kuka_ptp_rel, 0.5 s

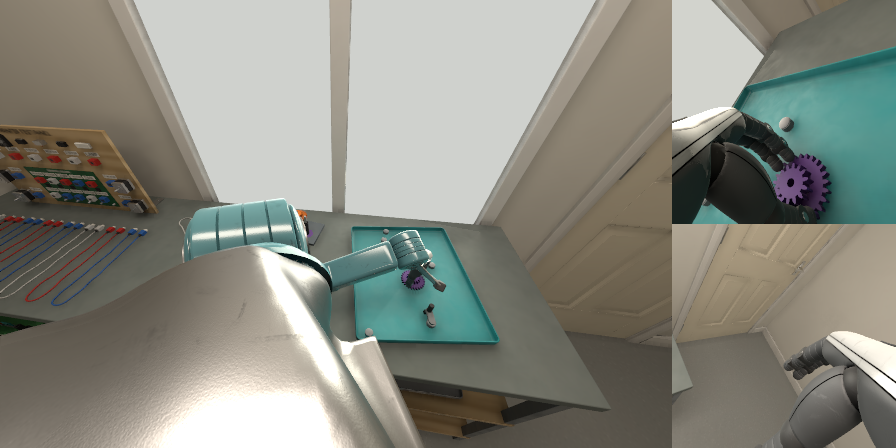R joints 120 26 -61 98 80 -114 66, 459 -111 506, 0 0 -100, 100 0 0, 96, tips 15 -12 123, 21 106 124, 4 106 125. L joints 3 26 1 118 3 -84 40, 436 374 26, 0 0 -100, -85 -53 0, 49, tips 15 -15 124, 24 -78 126, 6 -79 125. Torso joints 314. Base. Head 71 42. Camera 93 79 577, 24 71 -66, 95 -32 0

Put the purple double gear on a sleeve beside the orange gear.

L: GRIP(24.5)
L: SET_thumb({thumb_x -0.1, thumb_y -8.5, thumb_z -0.2})
L: SET_index({index_x 0.0, index_y 11.3, index_z 0.0})
L: SET_middle({middle_x 0.0, middle_y 11.2, middle_z 0.0})
